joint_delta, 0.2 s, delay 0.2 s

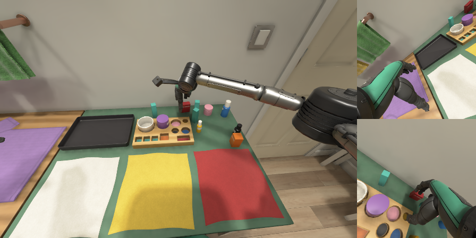R joints 89 29 -86 86 48 -69 64, 635 -59 907, 5 1 -100, 100 0 5, 69, tips 15 5 124, 24 89 125, 6 88 125, -10 41 66, -21 39 60. L joints 107 125 -83 136 89 -67 11, 330 432 1009, -1 1 -100, -100 0 1, 96, tips 15 12 123, 21 -106 124, 4 -106 125, -13 -107 122, -28 -104 102. Torso joints 227. Base. Head -5 36. Camera 150 -7 1281, 71 -7 -70, -9 -100 1

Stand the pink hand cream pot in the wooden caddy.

R505560502470544553421497t500501500i500499500m500499500r500500500l500500499 E500500
